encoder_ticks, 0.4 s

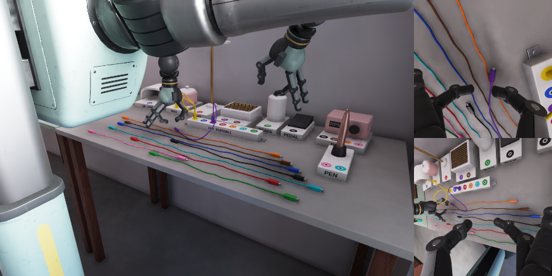R joints 125 80 -112 126 -62 16 -124, 481 -269 1022, 31 46 -83, 1 -88 -48, 39, tips 0 -29 145, 23 103 129, 0 28 147, -23 102 129. L joints 102 26 -120 101 -64 7 -47, 512 140 825, -1 0 -100, 86 -51 -1, 28, tips 0 23 129, 23 -102 129, 0 -22 131, -23 -102 129. Torso joints 689. Base. Camera -255 -529 1180, 77 50 -39, 54 -84 -1
3466,2962,771,3485,1342,2231,641,39,0,-29,145,23,103,129,0,28,147,-23,102,129,3210,2348,680,3199,1321,2122,1511,28,0,23,129,23,-102,129,0,-22,131,-23,-102,129,689,0,0,2048

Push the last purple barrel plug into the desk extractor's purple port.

3466,2962,771,3485,1342,2231,641,39,0,-29,145,23,103,129,0,27,147,-23,102,130,3207,2339,679,3167,1322,2133,1492,28,0,23,129,23,-103,129,0,-22,131,-23,-103,129,689,0,0,2048
